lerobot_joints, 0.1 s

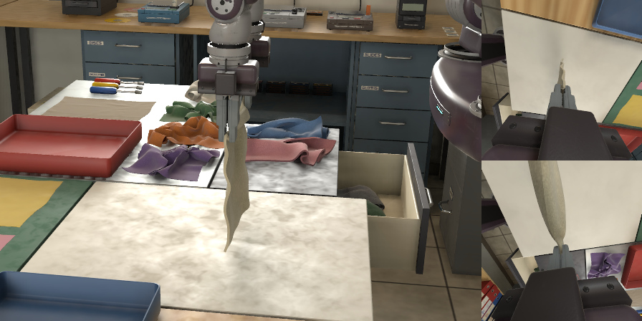R joints -11 48 -10 102 0 41 -79, 498 -101 1057, -1 -1 -100, 100 0 -1, 5. L joints -11 42 2 95 0 41 101, 501 104 1058, 0 -1 -100, 100 0 0, 6. Torso joints 829. Base. Camera 342 1312 1456, 11 -93 -34, -99 -12 2
{"right_j1.pos": -10.8, "right_j2.pos": 47.9, "right_j3.pos": -10.5, "right_j4.pos": 101.9, "right_j5.pos": -0.1, "right_j6.pos": 41.2, "right_j7.pos": -79.3, "right_grip.pos": 5, "left_j1.pos": -11.4, "left_j2.pos": 41.7, "left_j3.pos": 2.1, "left_j4.pos": 94.5, "left_j5.pos": 0.4, "left_j6.pos": 41.3, "left_j7.pos": 101.0, "left_grip.pos": 7, "t1.pos": 829.2, "forward.pos": 0.0, "left.pos": 0.0, "turn_left.pos": 0.0}

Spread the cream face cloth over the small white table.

{"right_j1.pos": -10.8, "right_j2.pos": 47.8, "right_j3.pos": -10.5, "right_j4.pos": 102.0, "right_j5.pos": -0.1, "right_j6.pos": 41.1, "right_j7.pos": -79.5, "right_grip.pos": 5, "left_j1.pos": -11.5, "left_j2.pos": 41.6, "left_j3.pos": 2.1, "left_j4.pos": 94.6, "left_j5.pos": 0.3, "left_j6.pos": 41.3, "left_j7.pos": 101.3, "left_grip.pos": 7, "t1.pos": 829.2, "forward.pos": 0.1, "left.pos": 1.2, "turn_left.pos": 0.0}
